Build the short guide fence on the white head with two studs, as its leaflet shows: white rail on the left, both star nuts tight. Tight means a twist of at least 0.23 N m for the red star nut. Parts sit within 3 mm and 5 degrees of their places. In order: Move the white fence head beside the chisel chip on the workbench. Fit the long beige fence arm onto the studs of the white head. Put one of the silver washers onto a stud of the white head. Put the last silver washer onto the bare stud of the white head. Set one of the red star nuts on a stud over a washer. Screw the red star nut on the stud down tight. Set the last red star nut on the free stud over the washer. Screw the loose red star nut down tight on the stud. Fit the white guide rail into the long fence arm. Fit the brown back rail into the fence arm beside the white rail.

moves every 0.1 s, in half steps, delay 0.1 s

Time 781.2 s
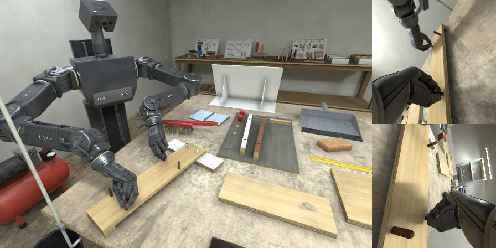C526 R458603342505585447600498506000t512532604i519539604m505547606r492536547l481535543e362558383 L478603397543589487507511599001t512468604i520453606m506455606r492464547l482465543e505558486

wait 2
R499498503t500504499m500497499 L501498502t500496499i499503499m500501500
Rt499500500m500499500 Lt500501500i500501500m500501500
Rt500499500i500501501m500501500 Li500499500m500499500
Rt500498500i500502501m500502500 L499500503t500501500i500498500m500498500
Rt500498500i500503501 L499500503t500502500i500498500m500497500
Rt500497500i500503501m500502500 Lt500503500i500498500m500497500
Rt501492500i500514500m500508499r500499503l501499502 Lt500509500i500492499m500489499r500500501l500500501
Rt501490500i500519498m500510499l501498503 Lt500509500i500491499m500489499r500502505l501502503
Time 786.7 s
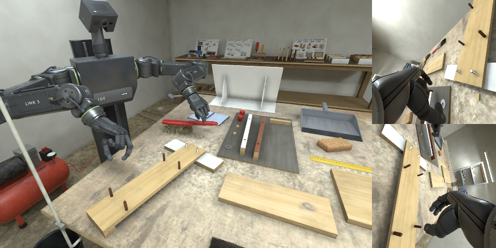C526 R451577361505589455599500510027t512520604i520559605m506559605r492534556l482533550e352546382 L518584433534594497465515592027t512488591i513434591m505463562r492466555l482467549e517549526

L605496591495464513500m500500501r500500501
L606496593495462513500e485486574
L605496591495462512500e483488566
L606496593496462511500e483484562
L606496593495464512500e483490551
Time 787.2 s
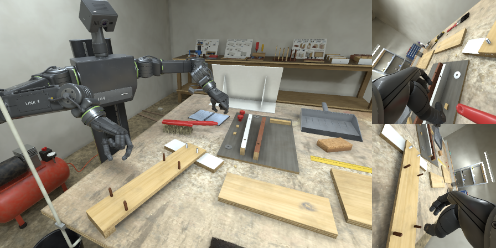C526 R451577361505589455599500510027t512520604i520559605m506559605r492534556l482533550e352546382 L541584452525597501440514579027t513488591i513434591m505463562r492466556l482468550e514547545

L606496593495462512500
L605496591495462512500
L605496591496462511500
L605496591495464509500
L604496594494464510500
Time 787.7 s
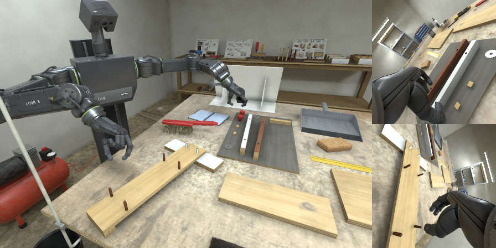C526 R451577361505589455599500510027t512520604i520559605m506559605r492534556l482533550e352546382 L564583472514599503420510559027t513488591i513434591m505463562r492466556l482468550e511545554

L604494594495462512500
L606494593495462512500
L605496591496462511500
L601504588495464509500
L595518585495466509500
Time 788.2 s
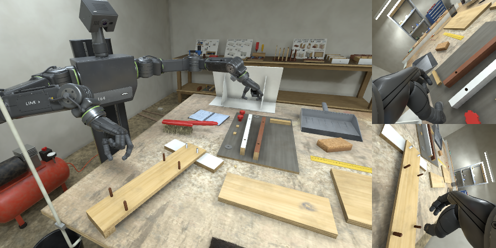C526 R451577361505589455599500510027t512520604i520559605m506559605r492534556l482533550e352546382 L587583492504600501406503534027t513488591i513434591m505463562r492466556l482468550e510545555

L575534566496472506500
L544552539e513508471
L517550516
L502532504
hold
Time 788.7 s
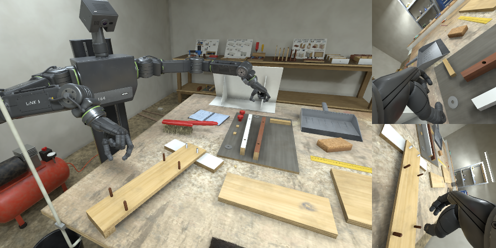C526 R451577361505589455599500510027t512520604i520559605m506559605r492534556l482533550e352546382 L599591502500600500402500520027t513488591i513434591m505463562r492466556l482468550e513546549

hold
hold
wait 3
L495496498
L494496496
hold
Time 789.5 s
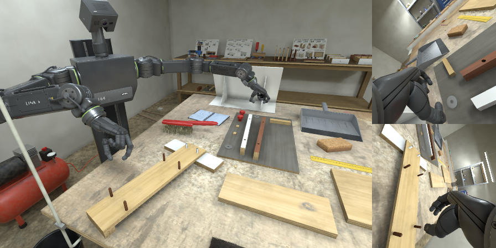C526 R451577361505589455599500510027t512520604i520559605m506559605r492534556l482533550e352546382 L599592502500600500402500520027t513488591i513434591m505463562r492466556l482468550e513547549

hold
hold
L498498501
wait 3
L497522504
L498548505
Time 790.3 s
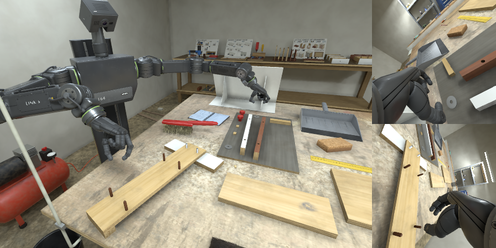C526 R451577361505589455599500510027t512520604i520559605m506559605r492534556l482533550e352546382 L598592502500600500402500520027t513488591i513434591m505463562r492466556l482468550e513547549

L497572508501500502500
L497580508
L498576505
L497564504
L496548502
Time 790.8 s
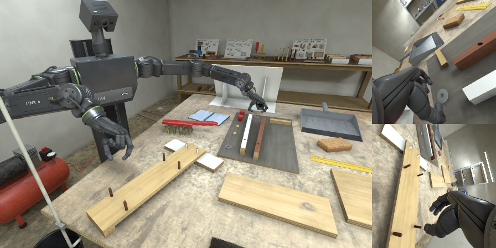C526 R451577361505589455599500510027t512520604i520559605m506559605r492534556l482533550e352546382 L599608503499600500402499520027t513488591i513434591m505463562r492466556l482468550e513551548

L496532502
hold
L498506501
hold
hold
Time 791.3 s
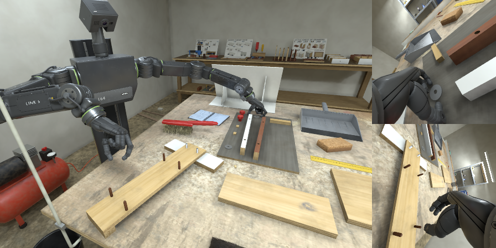C526 R451577361505589455599500510027t512520604i520559605m506559605r492534556l482533550e352546382 L598614503499600500402499520027t513488591i513434591m505463562r492466556l482468550e513553546

hold
Lt501494500i501505501
hold
Li500505500
Li500505500
Li500505500
Lt500499499i501505500
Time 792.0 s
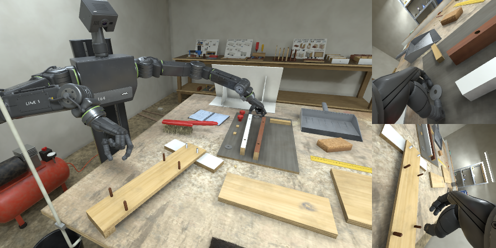C526 R451577361505589455599500510027t512520604i520559605m506559605r492534556l482533550e352546382 L599614503500600500402500520019t514482591i514440591m505463562r492466556l482468550e513553546

Lt500497500i500505501
Lt500499500i500501500r500500499
Lt500497499i500502499m500500498r500500498l501499499
Lt500497499i500503498m500500497r500500497l501500498
Lt501495499i501505499l501500498
Lt500496499m500500497r500500497l500500498
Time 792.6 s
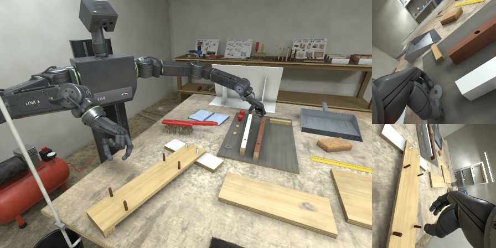C526 R451577361505589455599500510027t512520604i520559605m506559605r492534556l482533550e352546382 L598614503499600500402499520016t514481591i514442591m505463561r492466554l482467549e513553546

Li501506498l500500498
Lm500500497r500500498l500500498
Lr500500498l500499498
hold
L497498499m500500498r500499498
L497492499
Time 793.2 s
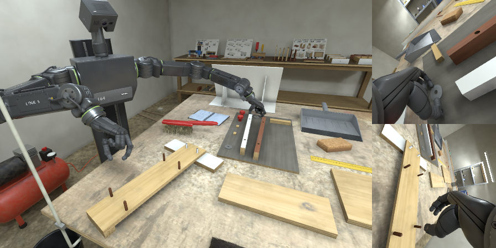C526 R451577361505589455599500510027t512520604i520559605m506559605r492534556l482533550e352546382 L598613503499600500402499520015t514481591i514443592m505463556r492466550l482466545e513553546

L497486499
L498480501m500499499r500499499l500499499
L498472501
L498454501
L497432499
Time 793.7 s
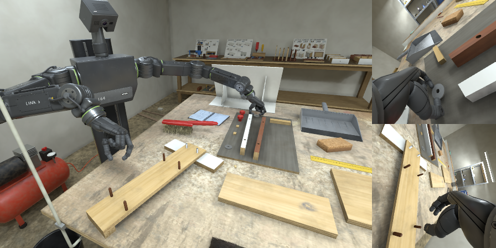C526 R451577361505589455599500510027t512520604i520559605m506559605r492534556l482533550e352546382 L599610503499600500402499520015t514480591i514444591m505462554r492465548l482465544e513552547

L497404499
L494384496
L475386481500506500500
L451404459500512500500
L427438438500520500500
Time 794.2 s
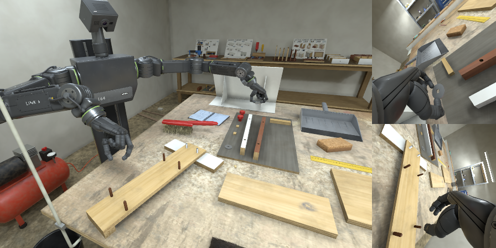C526 R451577361505589455599500510027t512520604i520559605m506559605r492534556l482533550e352546382 L598592502500600500402500521015t514480591i514444591m505462554r492465548l482465544e512547550

L410468421500524500500
L400488413500526500500e496492515
L396498411498526501500e499494507
L396500411499526503500t501496499e501496497
L396502411499526503500
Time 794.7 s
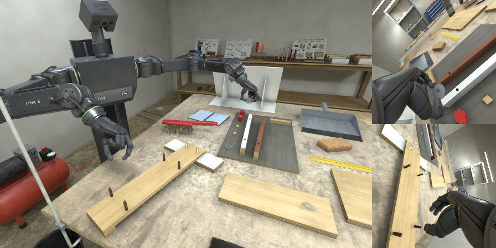C526 R451577361505589455599500510027t512520604i520559605m506559605r492534556l482533550e352546382 L578584484501600500407501538015t514480591i514444591m505462554r492465548l482465544e511545554

L395502409499528503500
L393500410499528503500
L393500410499528503500
L394500412499528503500
L395502409501528502500
